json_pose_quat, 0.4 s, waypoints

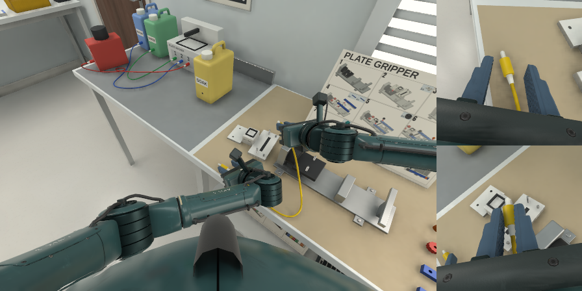R 564 -191 159, 82 23 -53, 27 -96 -1, 14. L 508 -31 36, 72 40 -56, 50 -87 2, 39. Base. Head 0 48. Camera 108 0 581, 67 0 -74, 0 -100 0
{"right": {"position": [0.564, -0.191, 0.159], "rotation": [0.068, -0.866, -0.116, -0.481], "gripper": 0.014}, "left": {"position": [0.508, -0.031, 0.036], "rotation": [0.110, -0.853, -0.233, -0.455], "gripper": 0.039}, "base": [0.000, 0.000, 0.000], "head": [-0.001, 0.838]}

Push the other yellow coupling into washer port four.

{"right": {"gripper": 0.000}, "left": {"position": [0.520, -0.023, 0.017], "rotation": [0.109, -0.851, -0.233, -0.457]}}
